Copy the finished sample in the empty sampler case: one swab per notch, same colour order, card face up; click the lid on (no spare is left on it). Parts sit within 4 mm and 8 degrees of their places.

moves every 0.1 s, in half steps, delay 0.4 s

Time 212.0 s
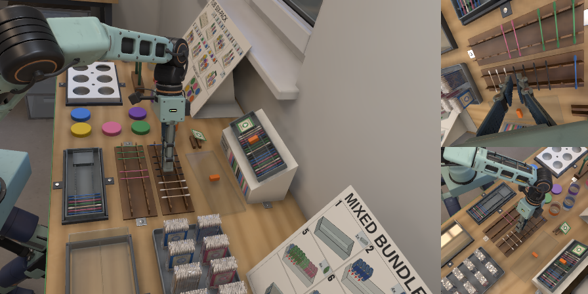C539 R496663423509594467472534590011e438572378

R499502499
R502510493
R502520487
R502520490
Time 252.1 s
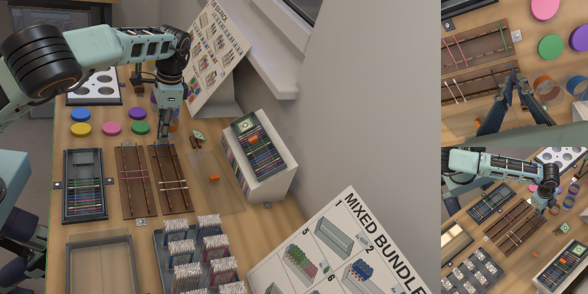C539 R489664451499600499470500596011e444578378

R500526497
R501524499501502499500
R500512500
R499504499500500500500
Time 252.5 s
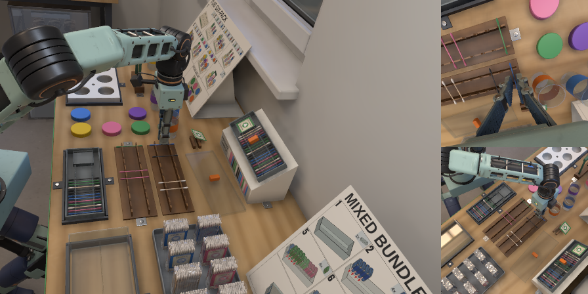C539 R489664451500600500470500595011e445578378

R500502500
hold
R500500500500500500489
hold
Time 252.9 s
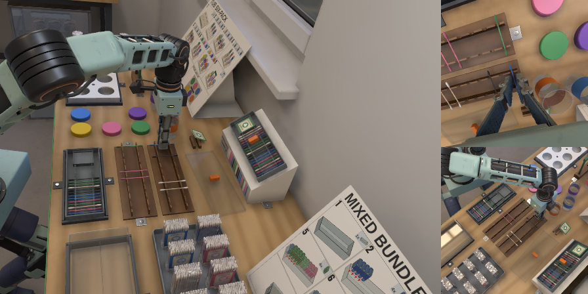C539 R489668451501600500471500596011e446579377

hold
hold
hold
hold
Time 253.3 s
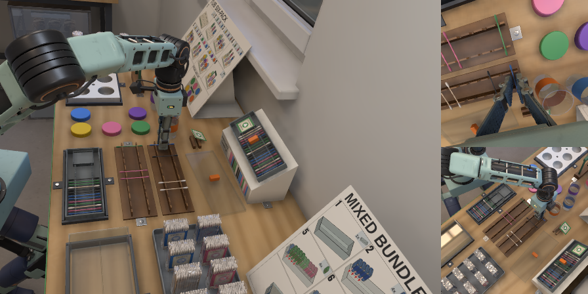C539 R489669451500600500471500596009e446579377

R500498500
R500484500
R499470499
R490470493496500498500
R478478482493500498500
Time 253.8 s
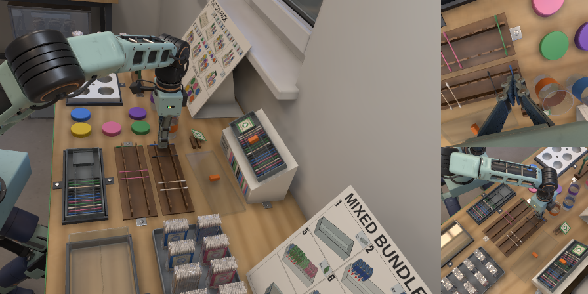C539 R489669451500600500471500596000e446579377

R460486466489500497500
R442494453486500497500
R431498444486500497500
R427500440486500497500
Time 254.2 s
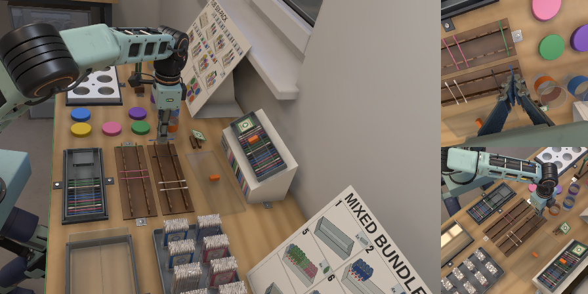C539 R488663450501600498471502596000e443577377

R424500437486500497500
R425500439486500497500e427470484
R422500439484500498500e434480477
R424500437484500498500e447490470
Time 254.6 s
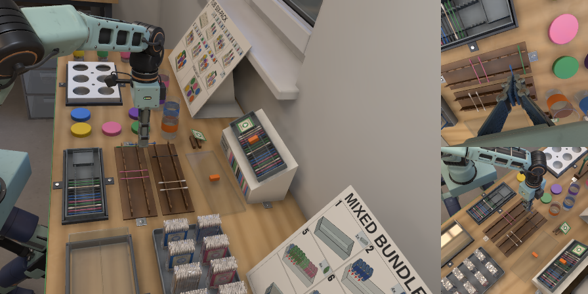C539 R475662439505599489471512595000e432569375

R427504440484502498500e461498465
R436510447484502498500e477502470
R453518462487500498500
R471520478490500498500
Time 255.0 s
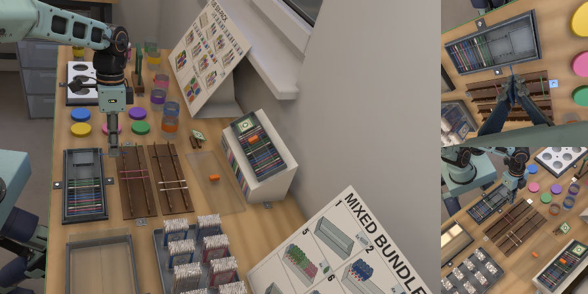C539 R458662426508597479471523593000e414562370

R486512491
hold
hold
hold
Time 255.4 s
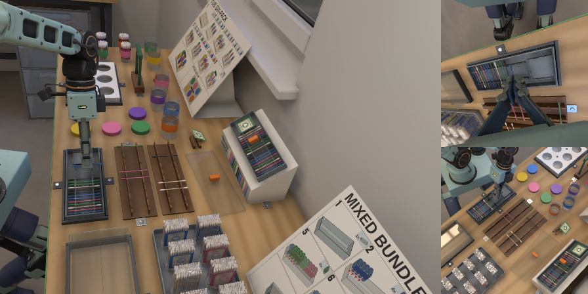C539 R445665416511595469472533590000e408562364

R503506492
R505514485
R505516487
R503512494500500500510
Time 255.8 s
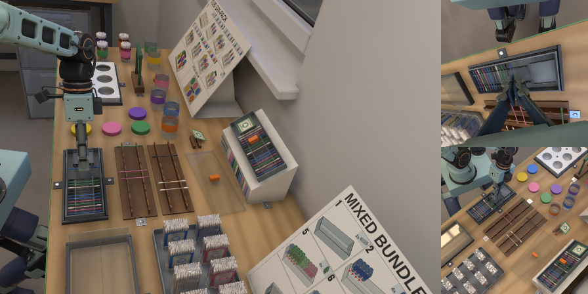C539 R444666415510594468473534590000e407561365

R500506497
R500498500
R500486500e505504487
R503472500e505508482
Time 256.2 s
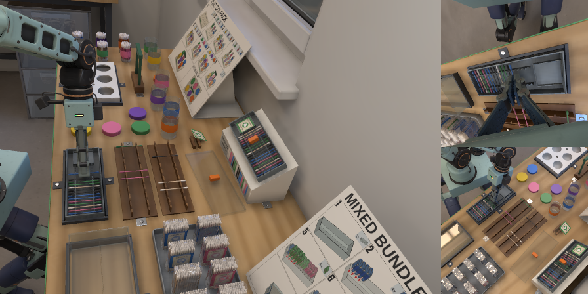C539 R445669413510594468473534590000e407561364

R516464502e502504490
R534464507e503500506
R565478510e509492533
R590494514e517486558
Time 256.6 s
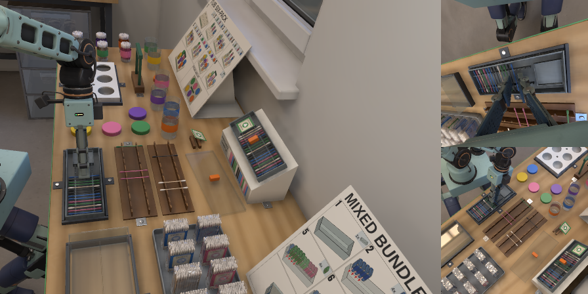C539 R445667413510594468472534590016e407562363

R603504515499500499495e531490564
R600510515e553506547
R575516512e557516523
R548520507e544516508
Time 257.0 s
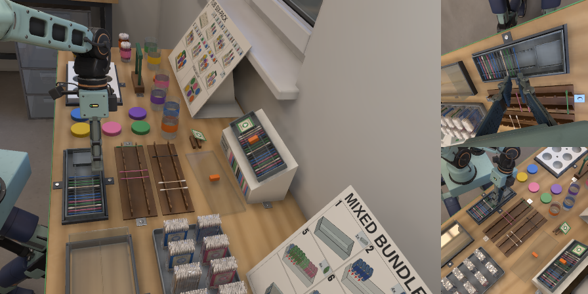C539 R455661414510594468472533590016e408562364

R523514503e520508503
Re504502502
hold
hold
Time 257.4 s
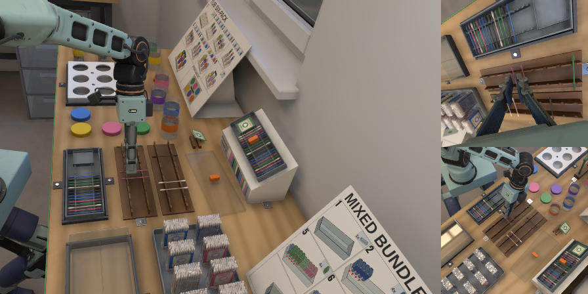C539 R474663417509594467473534590011e419562374

R502512493
R503522489
R502522490
R500512497
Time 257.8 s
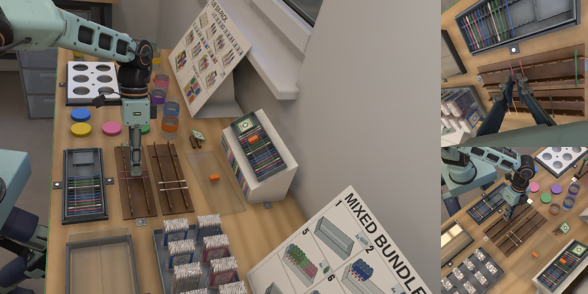C539 R476665417510594467473534590011e422564375

R500506500
hold
hold
R500500500501500501489
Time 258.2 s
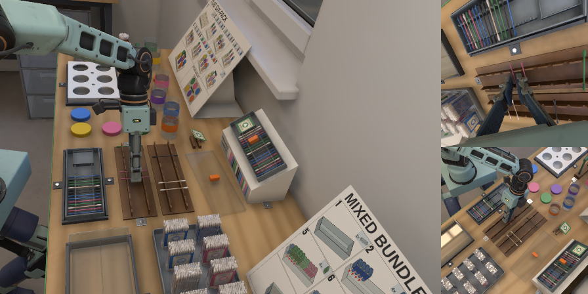C539 R476668415510594467473534590011e423564374

hold
hold
hold
hold
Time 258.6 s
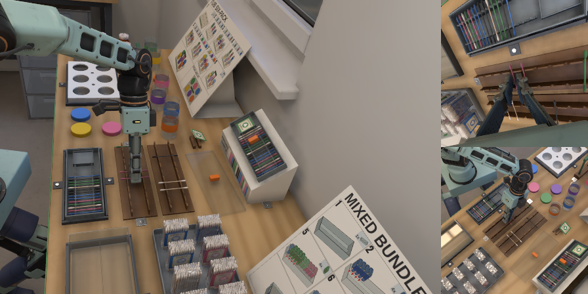C539 R476669415510594468473534590011e423564374

hold
R500496500
R500484500
R497472500
R489470500
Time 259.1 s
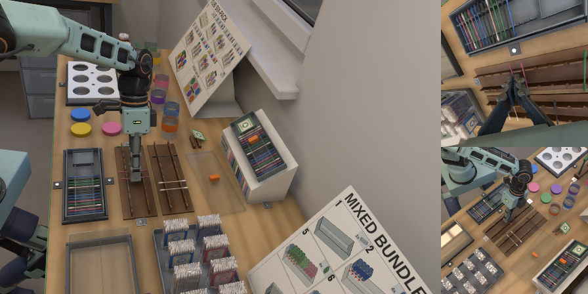C539 R476669415510594468472533590000e423565373

R476476501
R453488503
R432494504
R418498504e448486494
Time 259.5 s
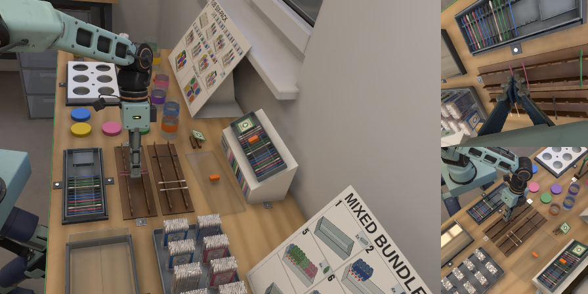C539 R476665415510594468472533590000e421564373

R414500505499500501500e467498477
R418504504e485504467
R424510504e495506472
R445516503
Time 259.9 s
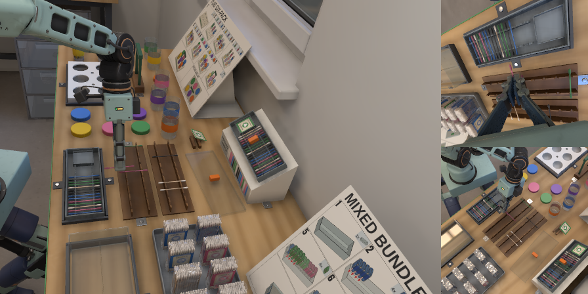C539 R464662416511594468472534590000e411559374

R466520502
R483514502
hold
hold
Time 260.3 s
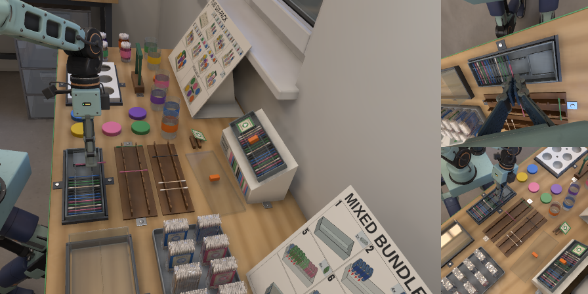C539 R447664417511594467472534590000e406560369

hold
R503506492
R505512485
R505514487
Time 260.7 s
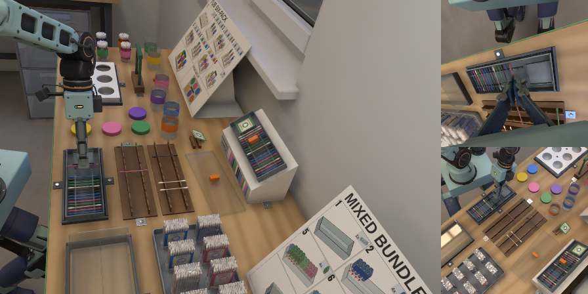C539 R443666417510594467472534590000e405559369

R503512494500500500510
R500508497
R500500500
R500486500
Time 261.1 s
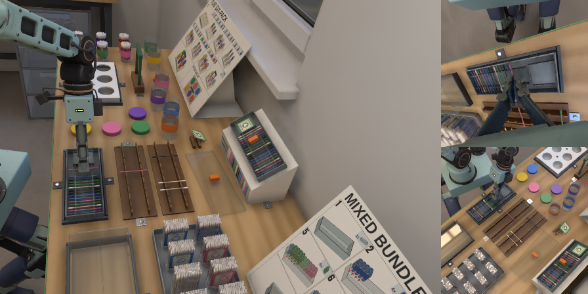C539 R444668415510594468472534590000e405560368

R503472500500500500505e506508475
R516464502
R532466511
R559478518e503488544
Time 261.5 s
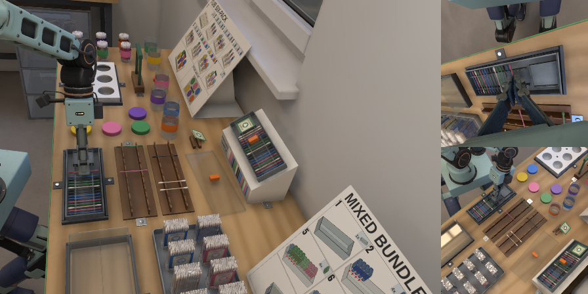C539 R444668415510594467472534590002e405559369

R584492525e507482574
R591502526e518488577
R586506526e559510535
R572512520e581526501
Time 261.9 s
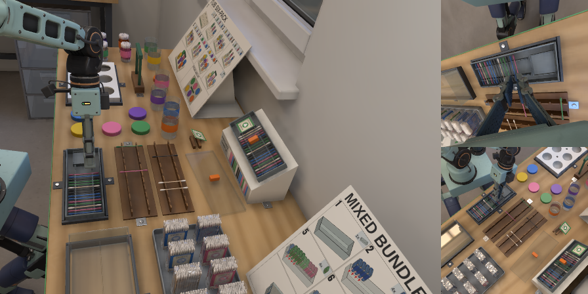C539 R449661416510594468472534590011e406560367

R552522514
R528520509
hold
hold
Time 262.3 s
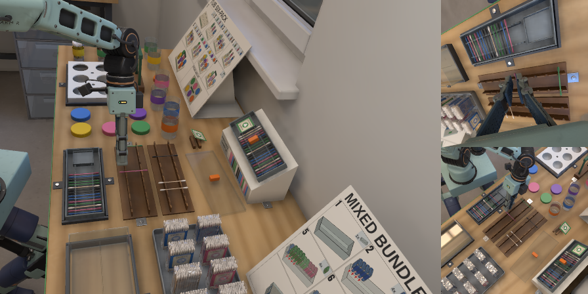C539 R468662422509594467472534590011e413559379

R499502499
R502512493
R503522489
R503520492
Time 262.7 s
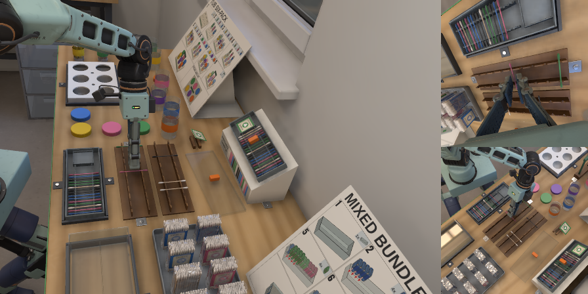C539 R474665423510594467472534590011e423563379

R503512497
hold
R499502499
R499500499501500499489
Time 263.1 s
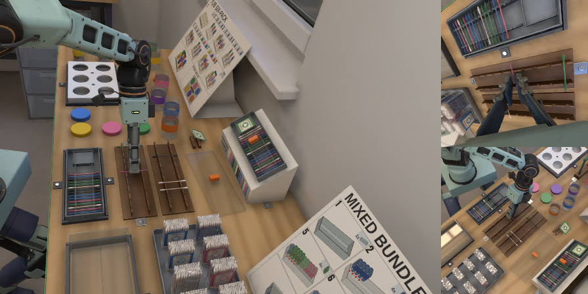C539 R474668421510594467472534590011e424564378

R500500500
R500500500500500500500
hold
hold
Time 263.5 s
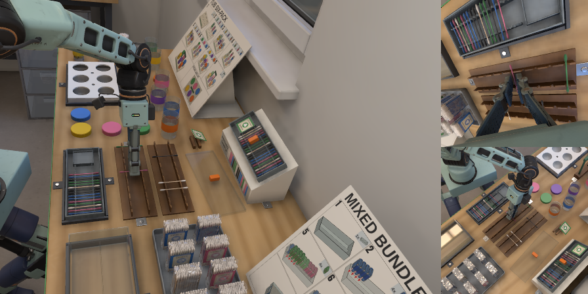C539 R474669421510594467472534590011e424564378

hold
R501498501
R500484500
R497472500
